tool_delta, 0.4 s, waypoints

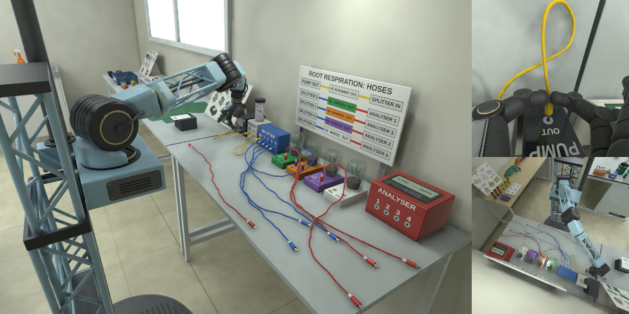R -12 607 1649, -9 98 19, -57 -20 80, 1, tips 0 -15 159, 30 115 164, 0 9 161, -30 115 165. Base. Camera 659, 0 43 90, 100 0 0

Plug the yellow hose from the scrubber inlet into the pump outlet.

R491500503500500500499t500504498i500500500m500494496r500499500
